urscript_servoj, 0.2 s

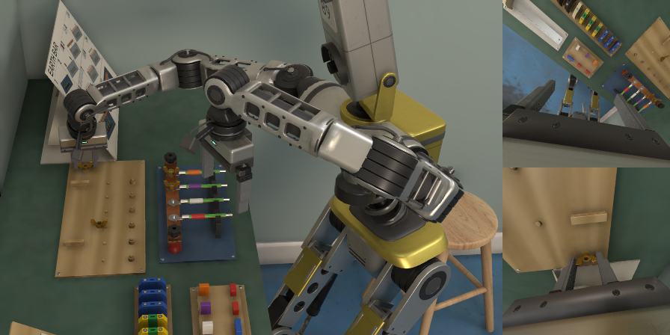R joints 69 66 -72 71 -113 92 -68, 451 -542 21, -8 -27 -96, 95 -31 0, 37. L joints 131 19 -100 85 -52 97 -114, 401 45 311, 0 0 -100, 0 -100 0, 110. Torso joints 338. Base. Camera 986 986 1152, -46 -67 -58, -84 54 4
servoj([1.2043, 1.1567, -1.2527, 1.2459, -1.9637, 1.6118, -1.1842]) # right
rq_move(170) # right
servoj([2.2844, 0.3234, -1.7444, 1.4876, -0.9049, 1.6959, -1.9929]) # left
rq_move(0) # left
set_torso([0.338])
set_base([0.000, 0.000, 0.0000])

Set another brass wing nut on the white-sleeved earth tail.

servoj([1.2220, 1.1695, -1.2442, 1.2689, -1.9598, 1.6366, -1.1855]) # right
rq_move(255) # right
servoj([2.2848, 0.3243, -1.7442, 1.4889, -0.9047, 1.6957, -1.9924]) # left
